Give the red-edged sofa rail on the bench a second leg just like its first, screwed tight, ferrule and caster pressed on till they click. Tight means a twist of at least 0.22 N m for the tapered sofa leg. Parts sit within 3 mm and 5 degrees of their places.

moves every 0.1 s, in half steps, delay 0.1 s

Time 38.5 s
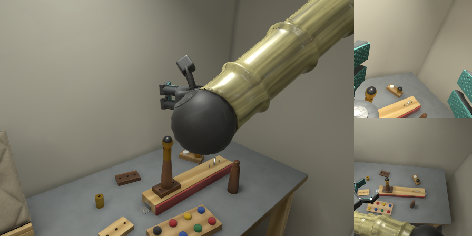C521 R509534383504508600600491497112e601470367

hold
R500496500
R500486500e500486500
R500472500e498470501
R499460498e498458501
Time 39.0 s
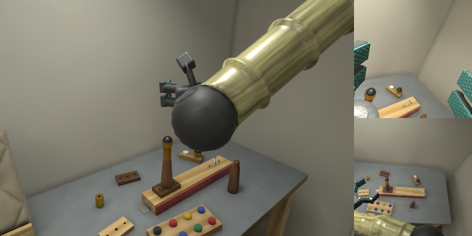C521 R509532383504508600600491497112e602469367

R499452498e504456498
R500448500e505456497
R502450499e505456497
R500456500e502458499
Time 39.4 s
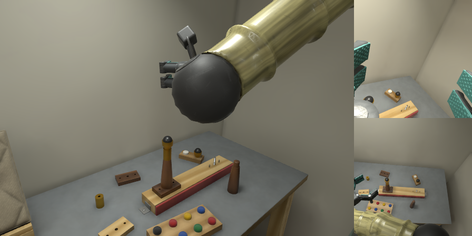C521 R509522383504508600600491497112e602459367

R499458498e500460500
R500460500e500460500
R500460500e500458500
R500458500e500458500
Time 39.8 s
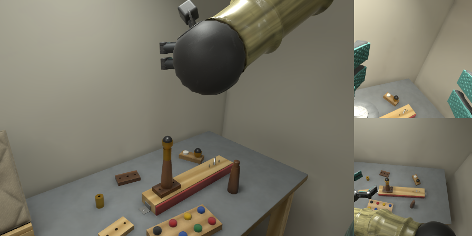C521 R509513383504508600600491497112e603450367

R499458498e498458501
R499460498e498458501
R500460500e498458501
R500466500e496458500
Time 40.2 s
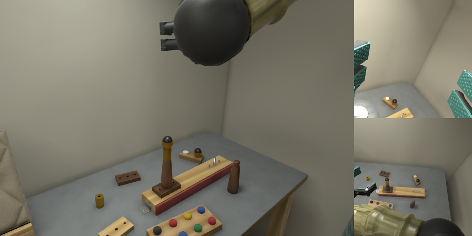C521 R509504383504508600600491497112e602441367

R500476500e492466502
hold
hold
hold
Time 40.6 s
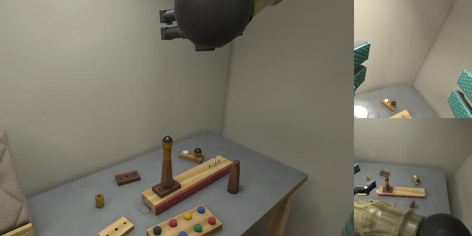C521 R509500383504508600600491497112e601435367

hold
hold
hold
R497504504497500499500
R492514511491500496500e496502506
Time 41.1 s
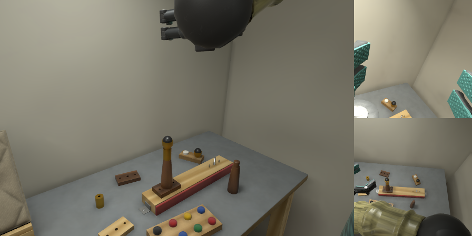C521 R509500383504508600600491497112e601435367

R485530523483500489500e496502509
R479548533474498484500e492506515
R472564541466496481500e491508522
R467576546457496482500e489510528
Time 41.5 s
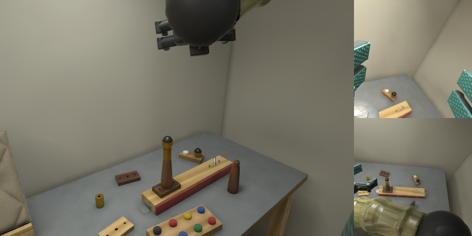C521 R506506388505519598599483499112e600436369

R464586548451494483500e490514532
R460592545446490483500e490516537
R457594542445488485500e490516539
R453592540444486492500e490518541
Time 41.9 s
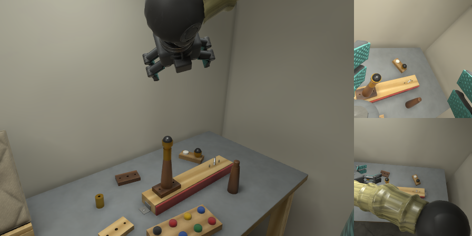C521 R498524398506551586595471511112e597438376

R451588536445484499500e491520540
R449578533451484505500e493518539
R448564531455484509500e494518537
R450552530462486513500e495518534
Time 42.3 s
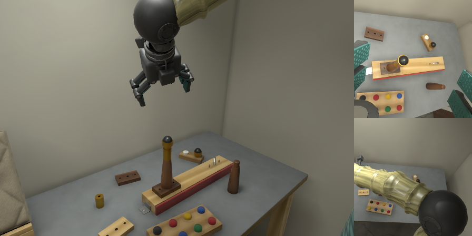C521 R488543405500579561592476531112e593442383

R454542528469488514500e495516530
R459532525476490515500e497514524
R468522521482492514500e498510519
R479512515489496510500e502506513
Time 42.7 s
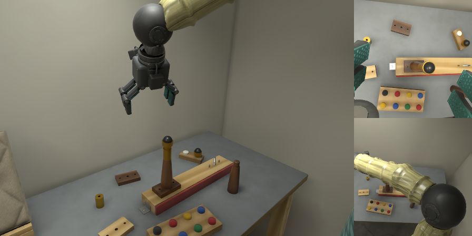C521 R477553412489591540590493542112e591446389

R490504507494498505500e502504508
R496500502
hold
hold
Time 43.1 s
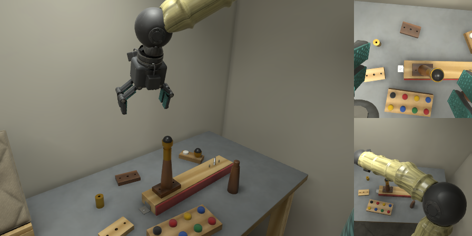C521 R474555414484593534590500544112e591447391

R488520511501500502500
R473542523504500503500
R461562533
R455570539505500502500
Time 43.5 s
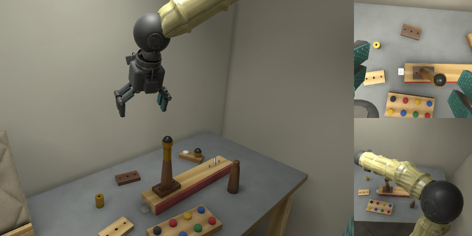C521 R472559416483592535590500544112e587448392

R457576542506500504500
R461580542506498504500
R465582542506498504500e437538517
R468584543
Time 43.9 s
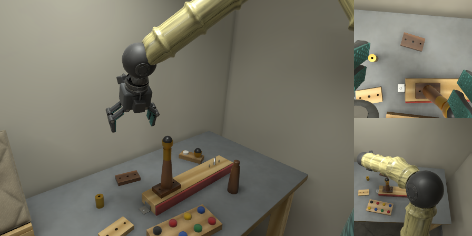C521 R463576425481591538590500544112e572455394

R474586542506500504500
R479588542506500504500
R484588539506500504500
R489588539506500504500e443542502
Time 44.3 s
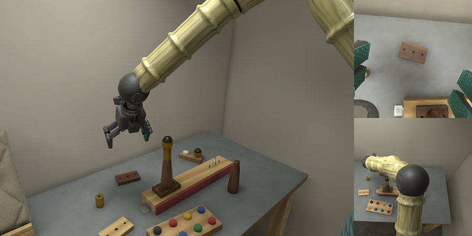C521 R457594434480589541590500544112e559464397

R499588537506500504500
R503582532
R504562525504498503500
R506544517504498503500
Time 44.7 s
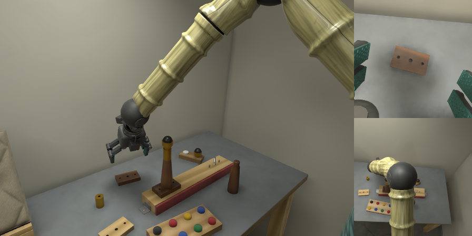C521 R456613442479587544590500544112e547474398

R506522508
hold
hold
hold
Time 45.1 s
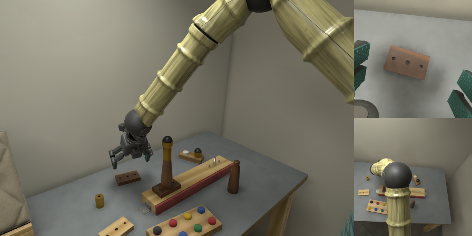C521 R457620445477586545589500545112e543476396

R495520507500502500500
R488540513e475532508
R486554516e470542511
R487556518e467542510
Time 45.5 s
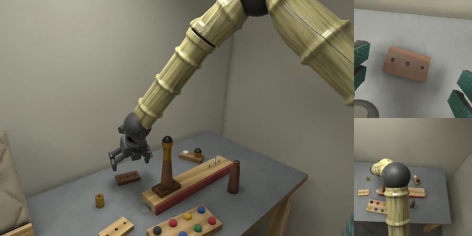C521 R456624446478586545590500544112e540479397

R488550520e469542509
R489546517e473538509
R490540516e480534510
R492530515e484528508
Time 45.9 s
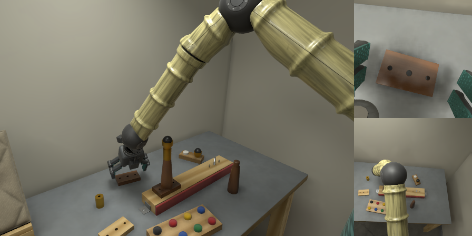C521 R453635450478587545590500544112e534489400

R494522514e488524506
R496518509e491518505
R497510504e495510503
R498502501e498502501
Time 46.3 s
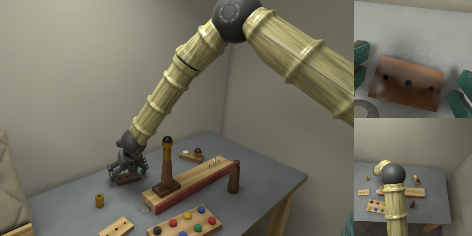C521 R452640453478586545590500544112e531494402

hold
R500498500500500500460
R500500500500500500460
R500500500500500500460
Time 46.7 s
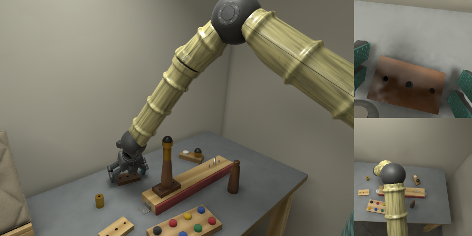C521 R451641453478586545590500544112e531494402

R502500499500500500460
R500500500500500500490
R500500500502500499490
R500500500502500499490
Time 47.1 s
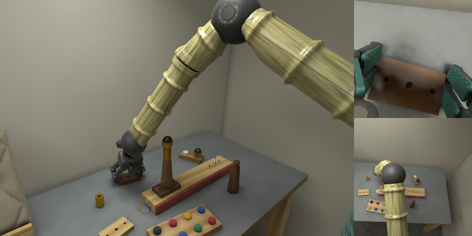C521 R451641453478586545590500544089e531494402

hold
R500500500500500500500
hold
hold
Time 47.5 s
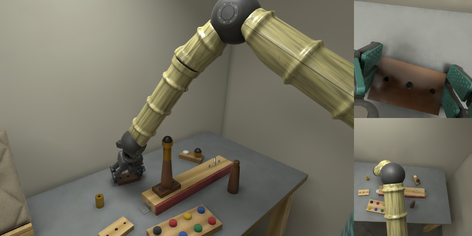C521 R451641453478586545590500544089e531494402

R500472500
R499442507e535468511
R500424531500498500500e555468533
R504426556e565478548
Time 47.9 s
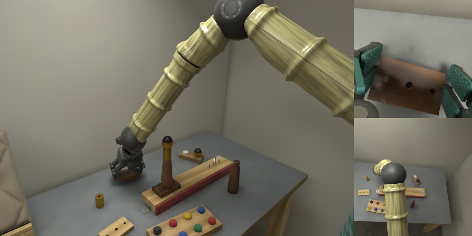C521 R451637454478586546590500544089e534491402

R518436571500494500500e572482553
R542450573500492500500
R570462558500492500500
R593474538500494500500
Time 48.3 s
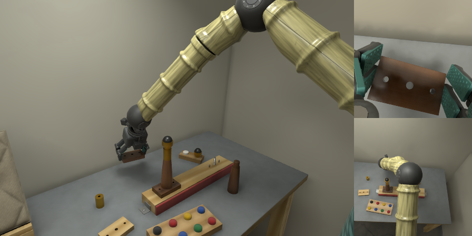C521 R455622468476586545588500548089e549486413

R605486521500494500500e567456508
R608492514500494500500e565458505
R609496512499494498500e562460502
R609498507499494498500e561464500
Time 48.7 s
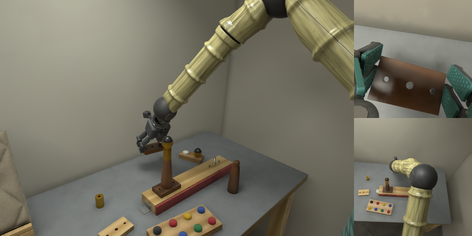C521 R477618474473586543585501552089e564477415

R610498504501494497500e568468506
R612500499e582476516
R612500495500496500500
R610502491500494500500
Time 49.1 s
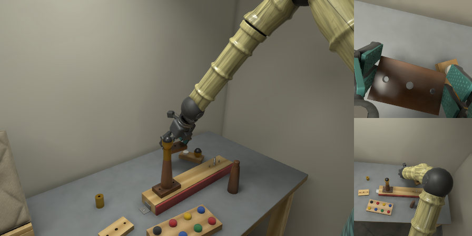C521 R501617475472586542583500556089e579470417

R609502485499494498500
R607502477499494498500
R605500469500494500500e627502516
R603500461500494500500e626504510
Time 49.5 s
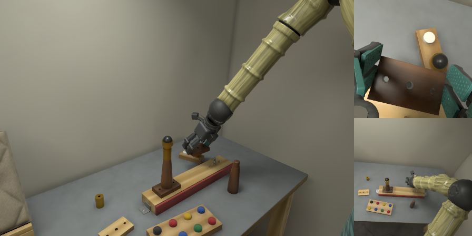C521 R521618472470586541580500559089e606469423

R597500453499494498500e616502499
R586500449499494498500
R564500454
R543498465499498498500
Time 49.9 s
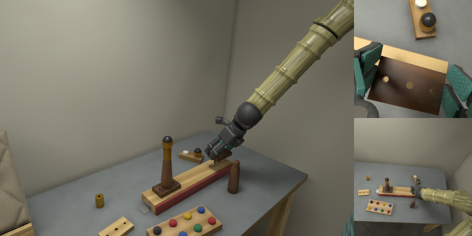C521 R545618462467586539577500564089e633470425

R520500483
hold
R499500498
hold
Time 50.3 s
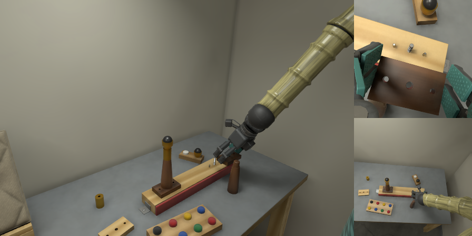C521 R551618457467586538576500565089e639470423

hold
hold
R485500514
R471500526
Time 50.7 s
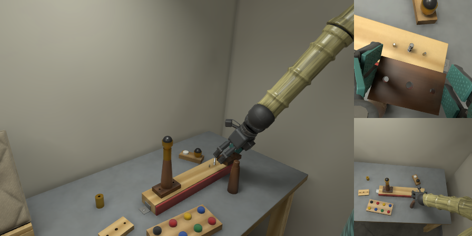C521 R551618457467586539576500565089e639470423

R464500530
R464498530
R467498528
R469500527
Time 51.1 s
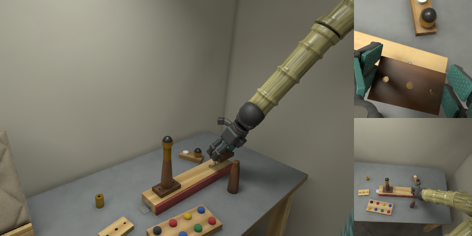C521 R544618463468586538576500565089e630469424

R478508518
R489512510
R497512504501498502500
R500512500
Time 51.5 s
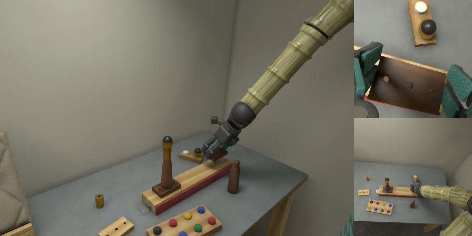C521 R539620467468586538576500565089e624470425

R499514498
R499514498
R500516500
R500522500
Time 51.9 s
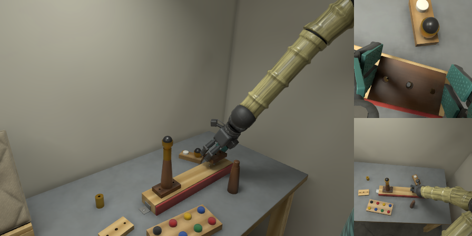C521 R539623467467586538576500565089e626474429

R500526500
R499528498
R501526497
R501522497
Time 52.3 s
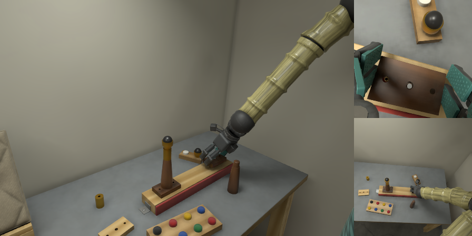C521 R539627468467586538576500565089e627480433

R499514498
hold
hold
R499500498500500500500
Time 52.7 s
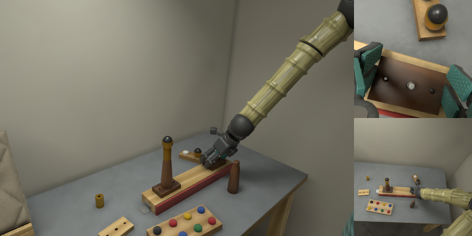C521 R539631467466586538576501565089e628483435

hold
hold
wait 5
R500500500500500500515
hold
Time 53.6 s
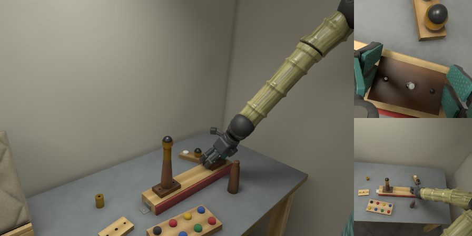C521 R539631467466586538576501565089e628483435

R500502500502500499500
R499504498
R497502499
hold
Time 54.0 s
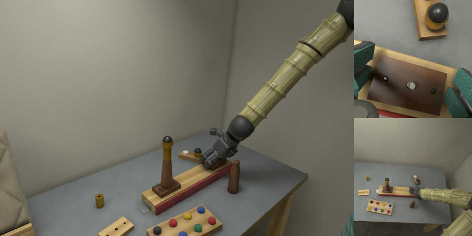C521 R539632467467586539576500565104e628483436

R500498500
hold
hold
R499494498
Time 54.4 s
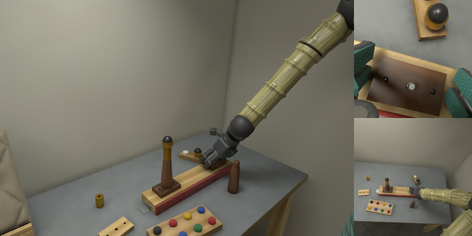C521 R539631467467586539576500565104e627483436

R499470498
R501444497499500498500
R506432486495502494500e472420436
R511432474488504490500e464414424
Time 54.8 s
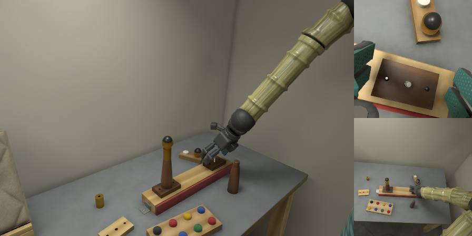C521 R540624467467587538576500565104e626477431

R514442470486506489500e451416422
R512458471486506489500e449432432
R511470474488506490500e480462456
R513476473487506491500e529490485
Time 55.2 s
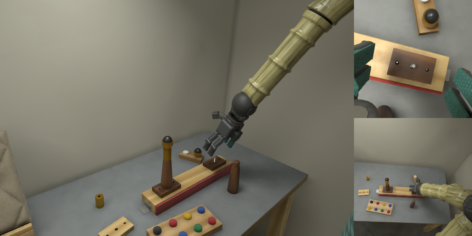C521 R542613461475592531578501562104e619461416

R519474466483506489471e565508505
R526468451478508484500e585516513
R531462437472510481500e584518511
R532464427469512480500e568516506
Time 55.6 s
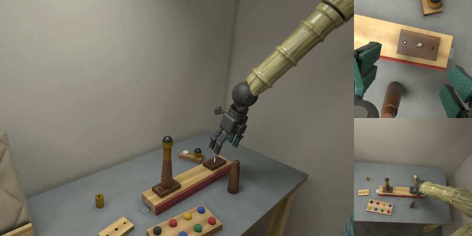C521 R547606453485597519582501558080e629460414

R532472430472510481500e547514503
R525480447478508484500e529510503
R516488465486506489500
R507496483
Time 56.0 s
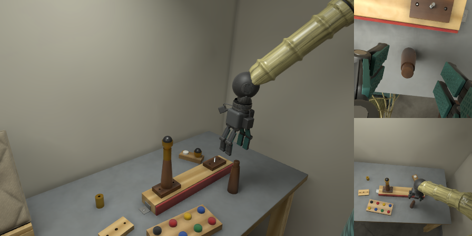C521 R553600440498600502585500552075e640462415

R502500495496500497500
hold
R500500500
R503506496500500500468
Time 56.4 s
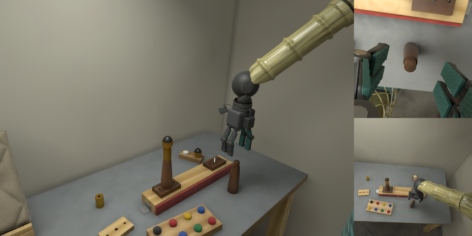C521 R554600438500600500586500552075e641463415

R504526487
R507544483
R503550489
R500544496
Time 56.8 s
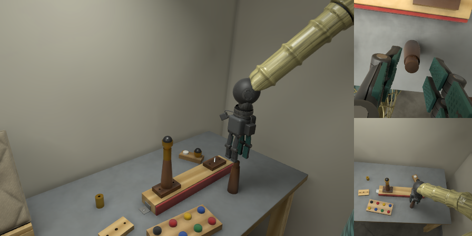C521 R555607436500600500586500552043e638463416

R501536497
R501524497
R499512498
hold
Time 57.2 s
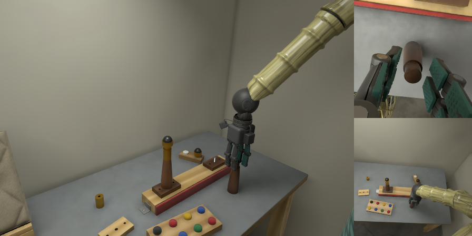C521 R555614436500600500586500552043e633465419

R500498500
R500498500500500500460
R500498500500500500460
R500500500500500500460
